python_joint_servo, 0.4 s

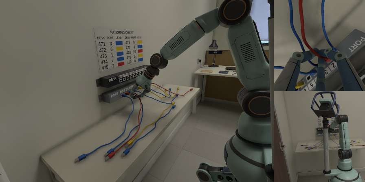R joints -12 3 114 18 15 -26, 527 134 114, 56 23 -79, 75 28 61, 5, tips 0 -9 147, 5 3 143, -11 13 150. Torso joints 125. Base. Camera 42 728 413, 57 -75 -33, -80 -59 -6
arm.servo_j([-0.202, 0.060, 1.987, 0.311, 0.259, -0.451])
arm.gripper.move(0.005)
arm.move_thumb(0.000, -0.009, 0.147)
arm.move_index(0.005, 0.003, 0.143)
arm.move_middle(-0.011, 0.013, 0.150)
torso.move(0.125)
base.move(0.000, 0.000, 0.000)

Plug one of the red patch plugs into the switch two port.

arm.servo_j([-0.202, 0.059, 1.989, 0.311, 0.258, -0.451])
arm.gripper.move(0.011)
arm.move_thumb(0.000, -0.008, 0.146)
arm.move_index(0.024, 0.014, 0.146)
arm.move_middle(-0.006, 0.004, 0.146)
